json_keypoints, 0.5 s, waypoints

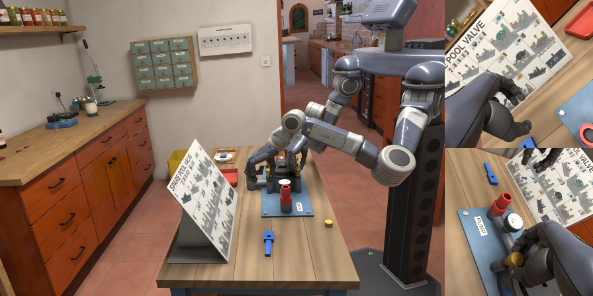R 408 -32 107, 0 0 -100, 95 30 0, 19, tips 14 29 124, 23 63 125, 6 63 125, -10 40 65, -22 39 58. L 606 111 166, -1 0 -100, -87 49 1, 35, tips 15 -22 125, 24 -72 125, 6 -71 125, -10 -41 66, -21 -39 60. Base. Camera 923 1073 659, -18 -92 -34, -97 23 -10
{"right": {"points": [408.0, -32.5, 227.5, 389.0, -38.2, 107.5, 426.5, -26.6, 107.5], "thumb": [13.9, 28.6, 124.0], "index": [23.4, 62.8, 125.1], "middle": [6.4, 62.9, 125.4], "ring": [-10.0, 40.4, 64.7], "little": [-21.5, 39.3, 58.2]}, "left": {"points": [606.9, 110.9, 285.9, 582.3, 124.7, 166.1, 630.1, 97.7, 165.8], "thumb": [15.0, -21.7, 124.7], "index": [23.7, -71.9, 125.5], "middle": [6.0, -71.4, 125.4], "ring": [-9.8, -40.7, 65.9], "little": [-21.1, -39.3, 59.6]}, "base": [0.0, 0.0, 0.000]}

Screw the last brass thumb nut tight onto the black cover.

{"right": {"points": [408.4, -31.0, 229.5, 398.5, -27.6, 109.5, 419.1, -33.0, 109.5], "thumb": [20.9, 60.8, 111.2], "index": [21.0, 48.2, 120.2], "middle": [5.3, 45.8, 117.2], "ring": [-9.9, 40.3, 59.0], "little": [-20.8, 39.3, 54.0]}, "left": {"points": [606.9, 111.3, 285.7, 582.3, 125.1, 165.9, 630.1, 98.1, 165.6], "thumb": [14.8, -21.8, 124.7], "index": [23.4, -72.2, 124.9], "middle": [6.0, -71.5, 125.4], "ring": [-9.8, -40.7, 66.1], "little": [-21.6, -39.3, 59.7]}, "base": [-0.1, 0.0, 0.000]}
